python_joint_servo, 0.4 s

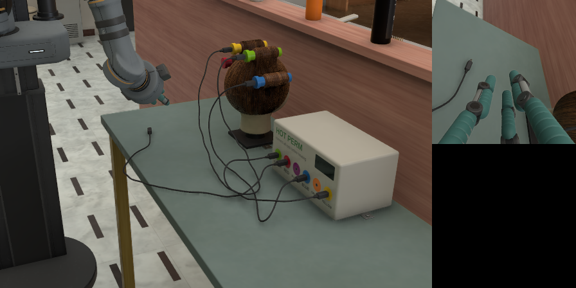R joints 2 -50 64 102 -86 -71 125, 254 405 140, -69 48 -54, -45 30 84, 28. Torso joints 805. Base. Camera 1634 -5 659, -84 35 -42, 39 92 0
arm.servo_j([0.036, -0.875, 1.116, 1.786, -1.502, -1.233, 2.177])
arm.gripper.move(0.028)
torso.move(0.805)
base.move(0.000, 0.000, 0.000)

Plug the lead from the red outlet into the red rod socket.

arm.servo_j([-0.046, -0.818, 1.370, 1.484, -1.720, -1.316, 2.238])
torso.move(0.813)
